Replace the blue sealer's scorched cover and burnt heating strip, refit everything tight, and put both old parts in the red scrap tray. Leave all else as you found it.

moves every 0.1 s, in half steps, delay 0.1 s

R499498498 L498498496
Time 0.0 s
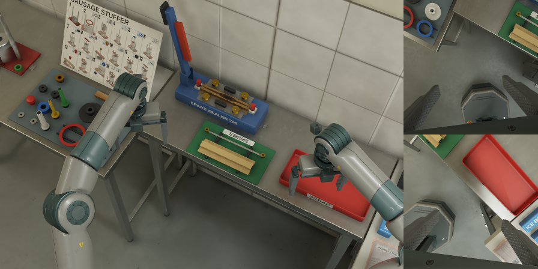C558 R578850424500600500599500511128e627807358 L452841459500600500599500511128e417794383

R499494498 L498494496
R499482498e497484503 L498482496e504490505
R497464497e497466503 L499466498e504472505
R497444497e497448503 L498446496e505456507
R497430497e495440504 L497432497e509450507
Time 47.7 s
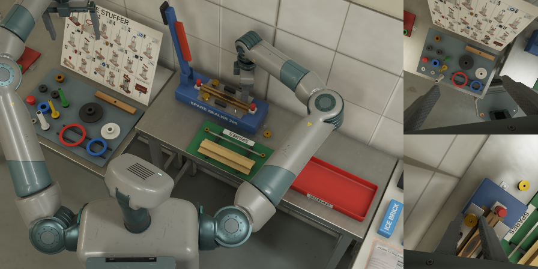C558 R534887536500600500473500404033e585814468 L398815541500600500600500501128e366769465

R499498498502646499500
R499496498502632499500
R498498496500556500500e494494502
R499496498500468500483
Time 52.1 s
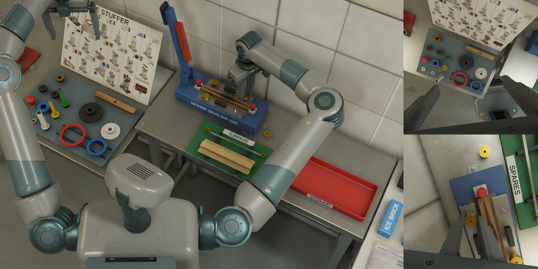C558 R534887536500600500431500427026e585813467 L398815541500600500600500501128e366769465

R499498498500354500500
R499498498502354499500e497514508
R499498498502354499500
R499498498502354499500
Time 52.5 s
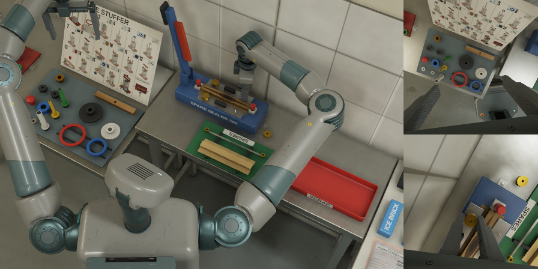C558 R534887536499600500506500400026e586815468 L398815541500600500600500501128e366769465

R499498498502354499500
R499498498502352499500e498512505
R499498498502352499500
R499498498502352499500
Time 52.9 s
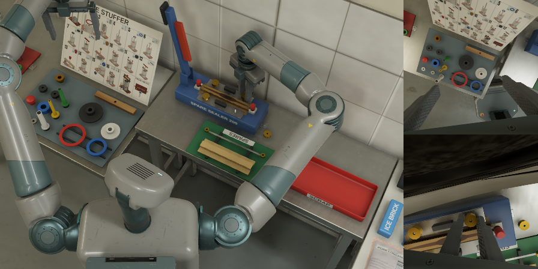C558 R534887536500600500577500436026e586817468 L398815541500600500600500501128e366769465

R499498498500354500500
R499498498500354500500e498512505
R499498498500354500500
R499498498500368500500
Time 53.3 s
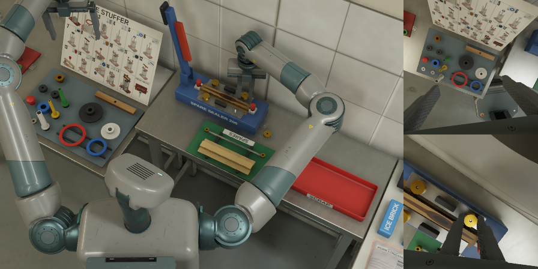C558 R534887536500600500599500512026e586819468 L398815542500600500600500501128e366769465

R499498498500444500500
R499498498500532500510
R499498498500602500507e494492502
R499498498500634500500
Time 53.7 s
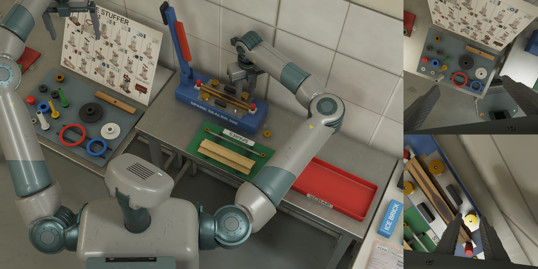C558 R534887536500600500598500519032e586820468 L398815542500600500600500501128e366769465

R499496498500644500500
R497498497500646500500e493488503
R497496499500646500500
R499498498500646500500
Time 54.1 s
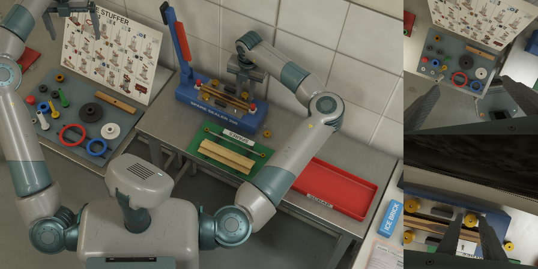C558 R534887536500600500582500442033e586817468 L398815541500600500600500501128e366769465

R499498498500646500500
R499498498500646500500e494484501
R499498498500646500500
R499496498502646499500
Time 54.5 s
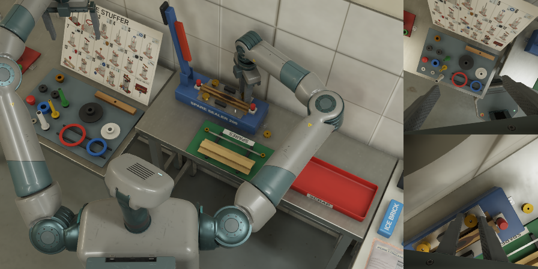C558 R534887536500600500514500401033e585815468 L398815542500600500600500501128e366769465

R498498496500648500500
R498496496500648500500
R499498498501648502500e494484501
R499498498502632499500
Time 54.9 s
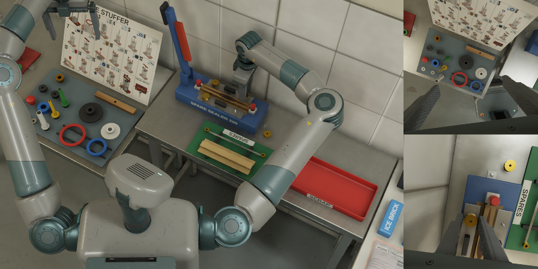C558 R534887536500600500437500422033e585813468 L398815542500600500600500501128e366769465

R499498498502556499500
R498496496500466500483
R499496498500396500500
R499498498500366500500
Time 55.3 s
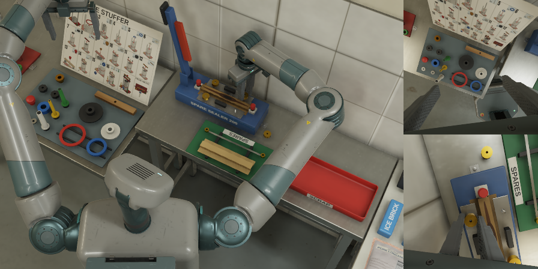C558 R534887536500600500432500426025e585813468 L398815541500600500600500501128e366769465

R499498498500356500500e499518507
R499498498500354500500
R499498498500354500500
R499498498500354500500e498514505
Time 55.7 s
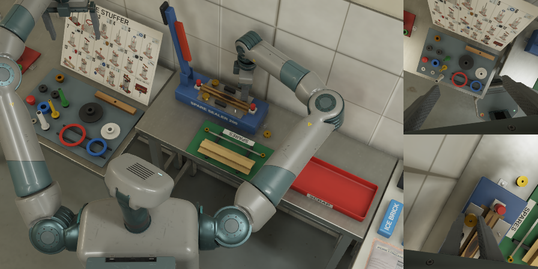C558 R534887536500600500506500400025e586815468 L398815541500600500600500501128e366769465

R499498498500354500500
R499498498500354500500
R499498498500354500500e498512505
R499498498502352499500
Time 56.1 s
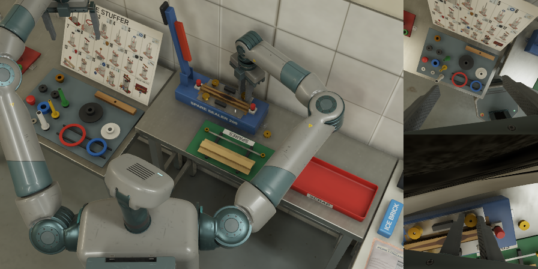C558 R534887536500600500577500436025e586817468 L398815541500600500600500501128e366769465

R499498498502352499500
R499498498502352499500
R499498498500354500500e496512506
R499498498500368500500
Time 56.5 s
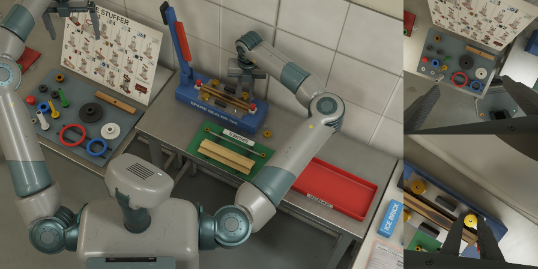C558 R534887536500600500599500513025e587819468 L398815542500600500600500501128e366769465

R499498498500444500500
R499498498500532500510
R499498498500602500508e496494502
R499498498500634500500
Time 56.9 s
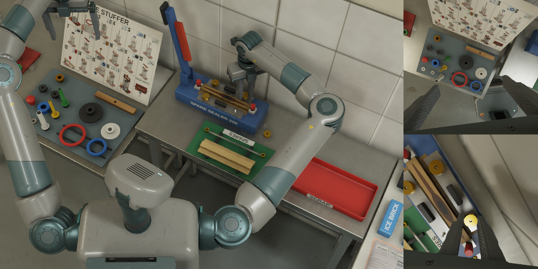C558 R534887536500600500598500519033e587820468 L398815541500600500600500501128e366769465

R499498498500644500500
R497498497500646500500e493488503
R497498499500646500500
R497496499500646500500
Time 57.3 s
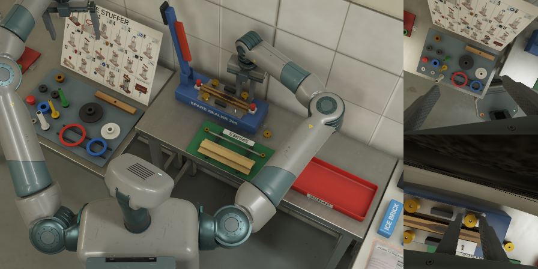C558 R534887536500600500582500442033e586817468 L398815542500600500600500501128e366769465

R499498498500646500500e493486503
R499498498500648500500
R499498498500648500500
R498496496500646500500
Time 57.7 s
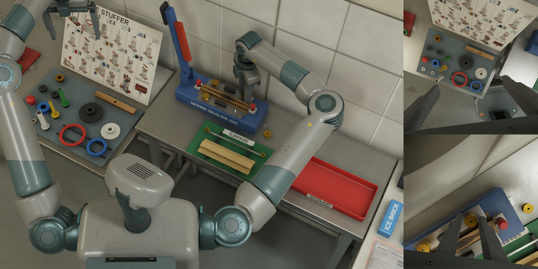C558 R534887536500600500514500401033e586815468 L398815541500600500600500501128e366769465

R498498496500646500500e494486501
R498498496500646500500
R499498498502646499500
R499496498502640499500
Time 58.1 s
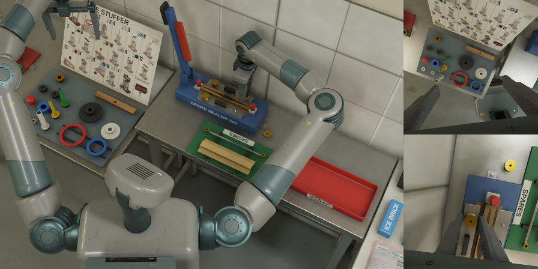C558 R534887536500600500437500422033e585813468 L398815541500600500600500501128e366769465

R499498498500602500500
hold
hold
hold
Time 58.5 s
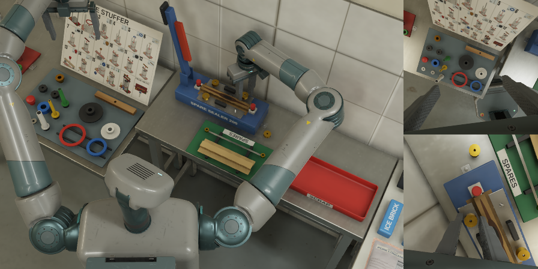C558 R534887536500600500410500457033e585812468 L398815542500600500600500501128e366769465

hold
hold
R499496498502456499483e497502503
R499496498502410499500
R499496498500372500500
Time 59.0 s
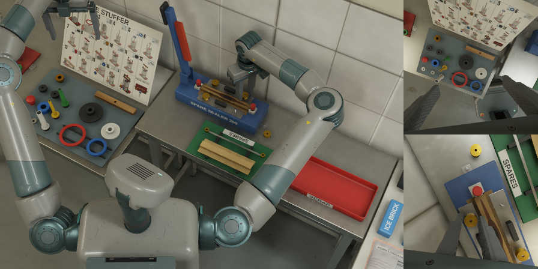C558 R534887536500600500419500441024e585812468 L398815542500600500600500501128e366769465

R499496498500358500500e500514504
R499498498500354500500
R499498498500354500492
R499498498500354500500
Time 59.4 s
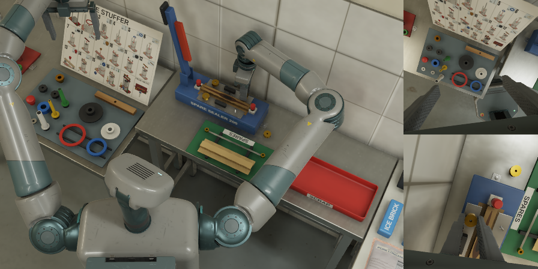C558 R534887536500600500486500401024e586815468 L398815541500600500600500501128e366769465

R499498498500354500500e498514505
R499498498500354500500
R499498498502354499500
R499498498502354499500
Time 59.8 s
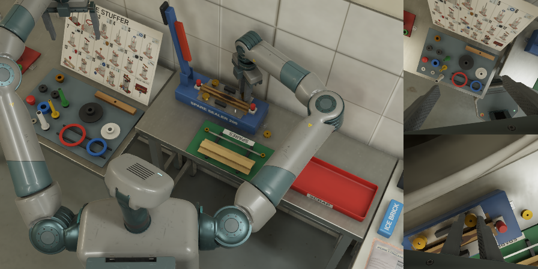C558 R534887536500600500562500422024e586817468 L398815541500600500600500501128e366769465

R499498498502352499500e498512505
R499498498500352500500
R499498498500352500500
R499498498500354500500
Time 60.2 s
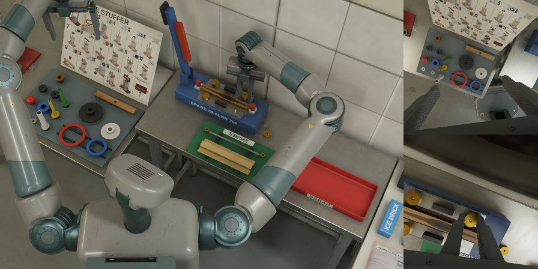C558 R534887536500600500600500492024e586819468 L398815541500600500600500501128e367769465

R499498498500368500500e496508506
R499498498500444500500
R499498498500532500510
R499498498500602500509
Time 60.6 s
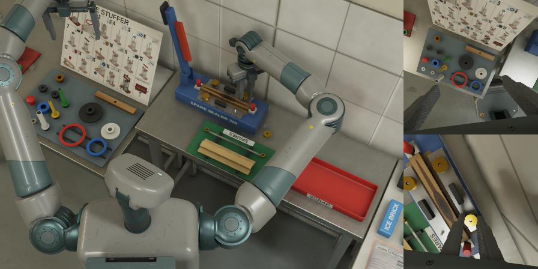C558 R534887536500600500594500535026e587820468 L398815541500600500600500501128e366769465

R499498498500634500500
R499498498500644500500e493486503
R499498498500646500500
R497496499500646500500
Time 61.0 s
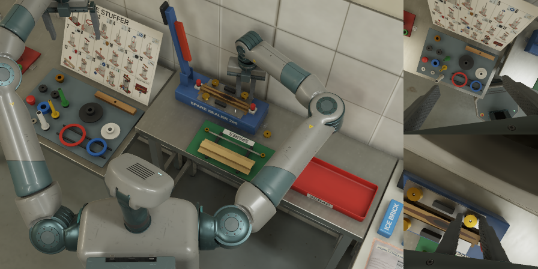C558 R534887536500600500592500460033e586818468 L398815542500600500600500501128e366769465

R497496499500646500500
R499498498500646500500
R499498498500646500500e494484501
R498498496500646500500
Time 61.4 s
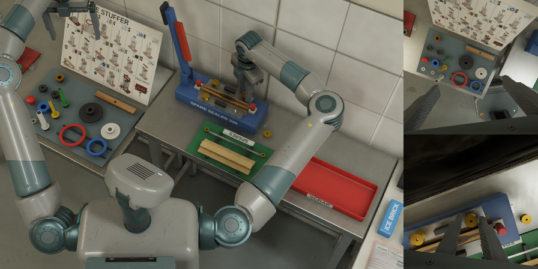C558 R534887536500600500534500406033e586816468 L398815542500600500600500501128e366769465

R498496496500648500500
R498496496500648500500
R499498498500648500500
R499498498502646499500e494486501
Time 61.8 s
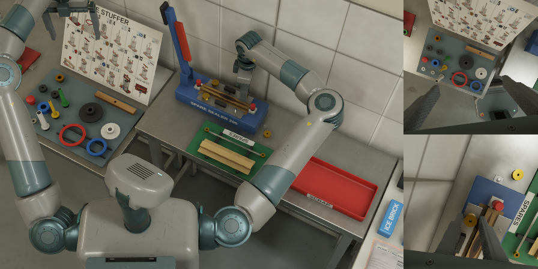C558 R534887536500600500454500411033e585814468 L398815541500600500600500501128e366769465

R499498498502632499500
R499496498502556499500
R499498498500468500483
R499498498500396500500e498510505
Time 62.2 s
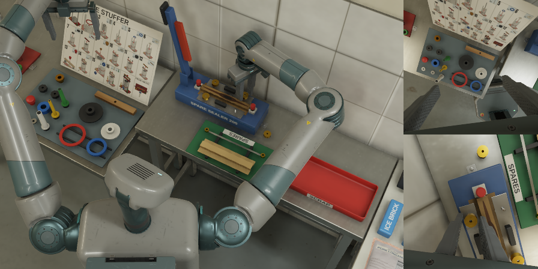C558 R534887536500600500421500439028e585812468 L398815541500600500600500501128e366769465

R499498498500366500500
R499498498500356500500
R499498498500354500500
R499498498500354500500
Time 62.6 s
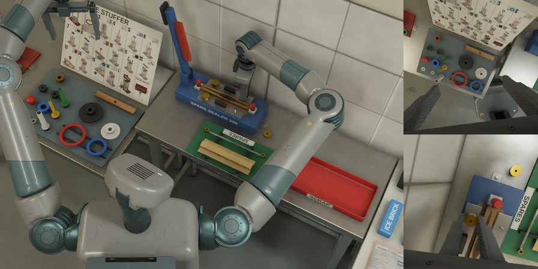C558 R534887536500600500485500401026e586815468 L398815541500600500600500501128e366769465

R499498498500354500500e498512505
R499498498500354500500
R499498498500352500500
R499498498500352500500
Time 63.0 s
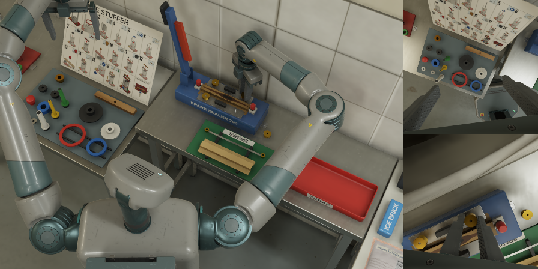C558 R534887536500600500562500422026e586817468 L398815541500600500600500501128e366769465

R499498498502352499500e497516508
R499498498502354499500
R499500498502354499500
R499500498502354499500e496510506
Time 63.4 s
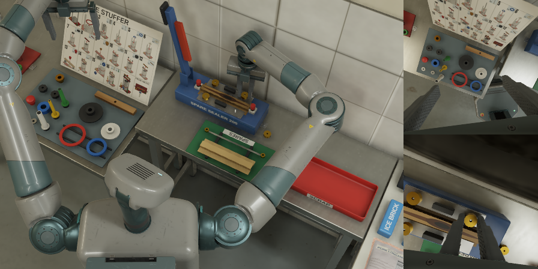C558 R534887536500600500600500492026e587819468 L398815541500600500600500501128e366769465

R499498498500368500500
R499498498500444500500
R499500498500532500510
R499500498500602500507
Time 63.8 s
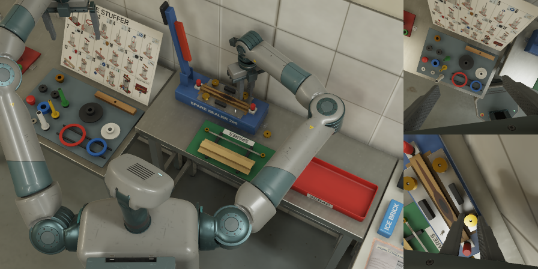C558 R534887536499600500594501534036e587820468 L398815541500600500600500501128e367769465

R499498498500634500500e494488502
R499496498500644500500
R499496498500646500500
R497496497500646500500
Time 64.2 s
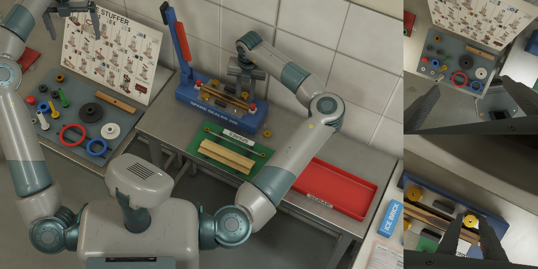C558 R534887536500600500592500460033e586818468 L398815541500600500600500501128e366769465

R499498498500646500500e493488503
R499498498500646500500
R499498498500646500500
R499498498500646500500
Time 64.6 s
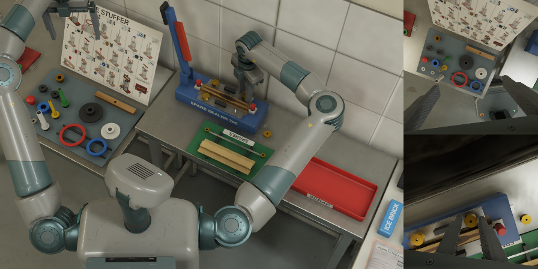C558 R534887536500600500534500406033e586816468 L398815542500600500600500501128e366769465

R497496499500646500500e491486504
R497498499500646500500
R498498496500648500500
R498498496501648502500e494484501
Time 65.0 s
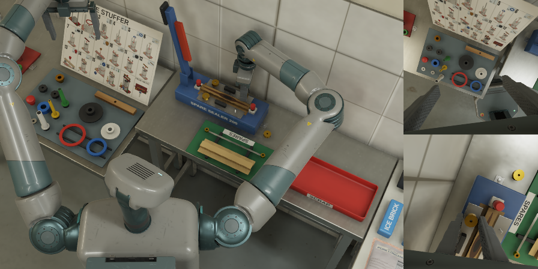C558 R534887536500600500454500411033e585814468 L398815541500600500600500501128e366769465

R499496498503640501500
R499496498502600499500
R499498498500556500500
R499498498500522500500
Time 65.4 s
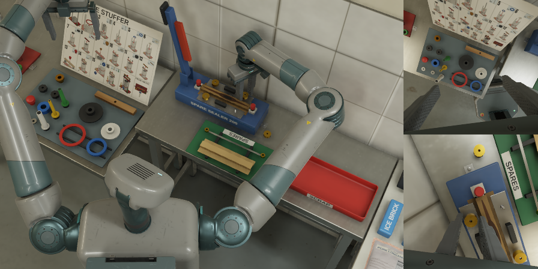C558 R534887536500600500411500455033e585811467 L398815541500600500600500501128e366769465

hold
hold
hold
R499498498500454500483
R499498498500408500500
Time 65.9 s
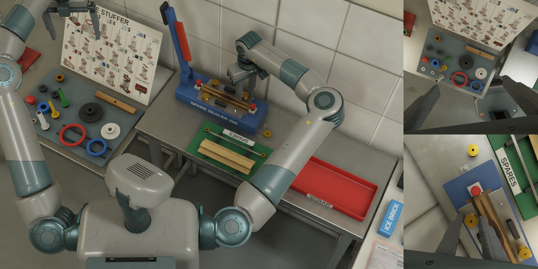C558 R534887536500600500410500457033e585812467 L398815541500600500600500501128e366769465

R499498498500372500500
R499498498500358500500e497514508
R499498498500356500500
R499498498500354500500
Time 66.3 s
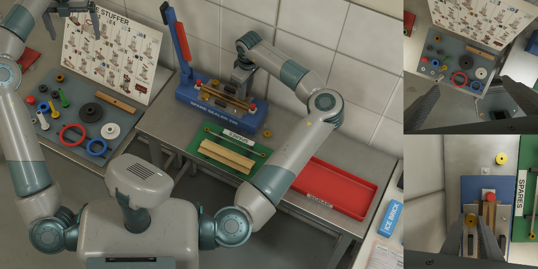C558 R534887536500600500456500410026e585814468 L398815541500600500600500501128e366769465

R499498498500354500500
R499498498502352499500e500514504
R499498498502352499500
R499498498502352499500
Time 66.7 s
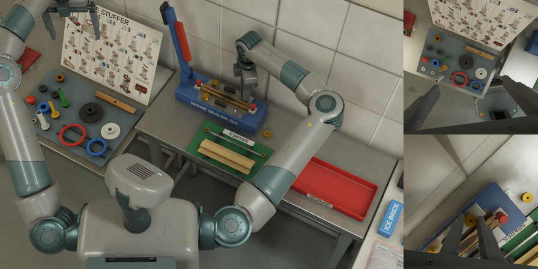C558 R534887536500600500536500407026e586816468 L398815541500600500600500501128e366769465

R499498498502354499500
R499498498502354499500e498512505
R499498498500354500500
R499498498500354500500
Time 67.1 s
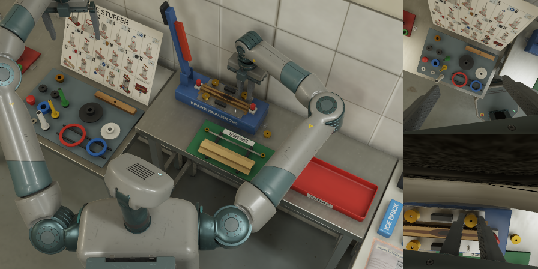C558 R534887536500600500593500462026e586818468 L398815541500600500600500501128e366769465

R499498498500354500500
R499498498500368500500
R499498498500444500500e495502504
R499498498500532500510
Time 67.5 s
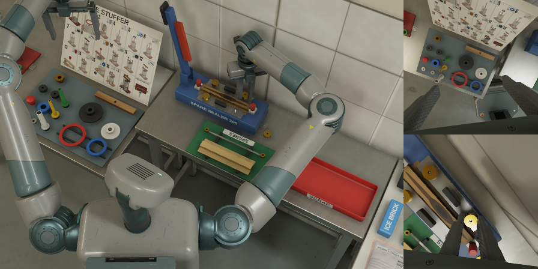C558 R534887536500600500593500538026e587820468 L398815541500600500600500501128e366769465

R499498498500602500507
R499498498500634500500
R499498498500644500500e494490502
R499498498500646500500
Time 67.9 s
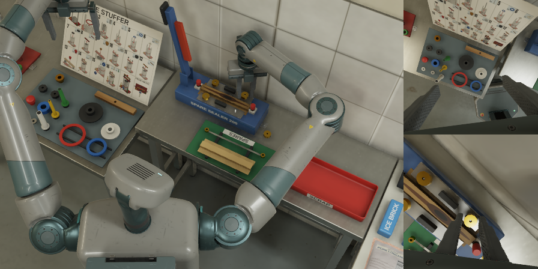C558 R534887536500600500599500489033e586819468 L398815542500600500600500501128e366769465

R497496499500646500500
R497496497500646500500e493488503
R498498496500646500500
R499498498500646500500
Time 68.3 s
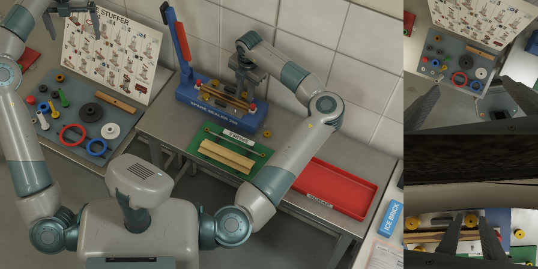C558 R534887536500600500560500420033e586817468 L398815541500600500600500501128e366769465

R499498498500646500500e494484501
R499498498500646500500
R499496498500646500500
R499498498500646500500
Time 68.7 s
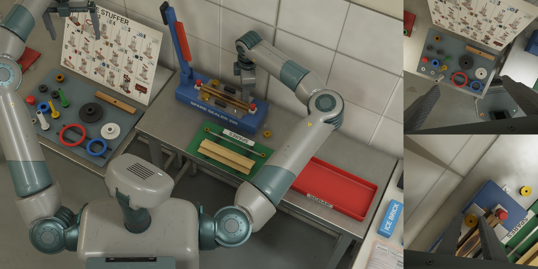C558 R534887536500600500483500401033e585814468 L398815541500600500600500501128e366769465

R499498498502648499500
R499498498502632499500e493488503
R498498496500556500500
R498496496500468500483
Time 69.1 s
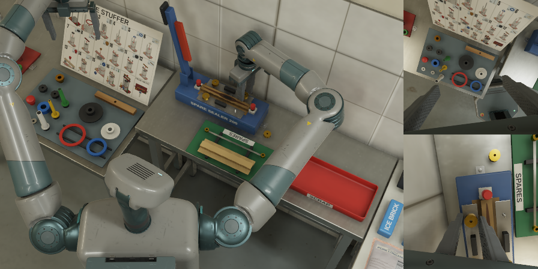C558 R534887536500600500419500442033e585812468 L398815542500600500600500501128e366769465

R498498496500398500500e498510505
R499498498500366500500
R499498498500356500500
R499498498500354500500
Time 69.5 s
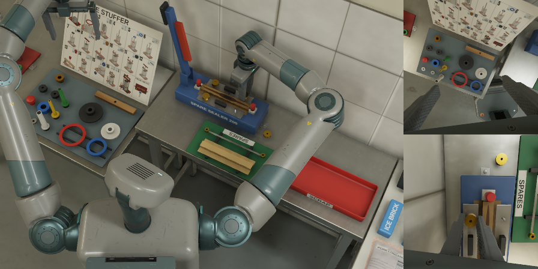C558 R534887536500600500456500410024e585814468 L398815542500600500600500501128e366769465

R499498498500354500500e500516504
R499498498500354500500
R499498498500354500500
R499498498500352500500e498514505
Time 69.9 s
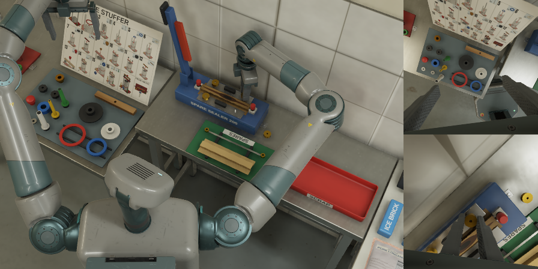C558 R534887536500600500535500406024e586817468 L398815541500600500600500501128e366769465

R499498498500352500500
R499498498500352500500
R499498498500354500500e498512505
R499498498500354500500
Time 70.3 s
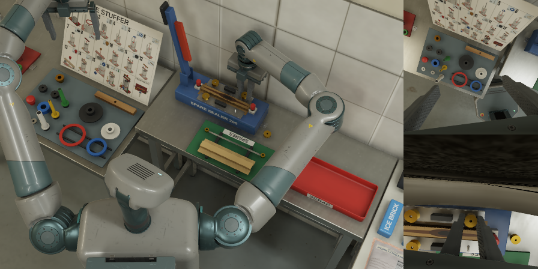C558 R534887536500600500593500462024e586819468 L398815541500600500600500501128e366769465

R499498498500354500500
R499498498500368500500
R499498498500444500500
R499498498500532500510e496496502
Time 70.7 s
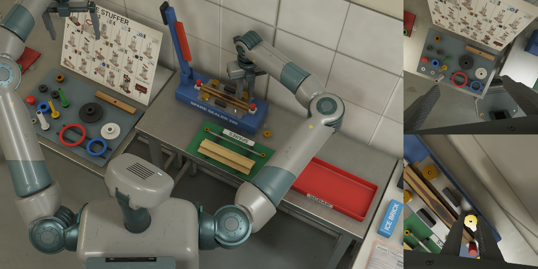C558 R534887536500600500593500538024e586821469 L398815541500600500600500501128e366769465

R499498498500602500509
R499498498500634500500
R499498498500644500500
R498498496500646500500e493486503
